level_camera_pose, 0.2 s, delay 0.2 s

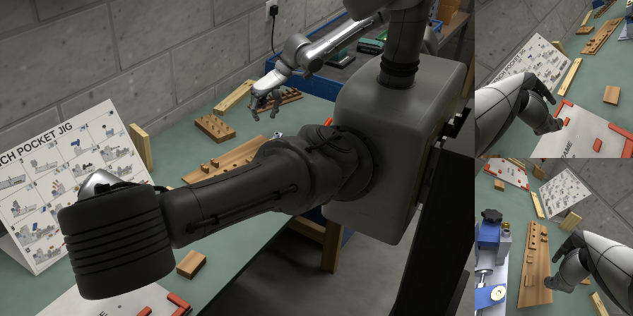R 84 812 1336, 0 100 0, -96 0 -28, 20, tips 14 25 134, 16 76 135, 7 47 80, -11 44 71. L -253 749 744, 0 100 0, 37 0 -93, 20, tips 14 -26 134, 17 -76 135, 7 -47 80, -11 -43 71. Base. Camera 1806, 0 59 81, 100 0 0
R521703584500600500404500472020t500500500i500500500m500500500r500500500 L437687436500600500537500407020t500500500i500500500m500500500r500500500 B500500500

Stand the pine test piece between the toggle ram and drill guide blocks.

R491697590500600500408500461021t500500499m500500499 L437687436500600500537500407019t501499500i500501500
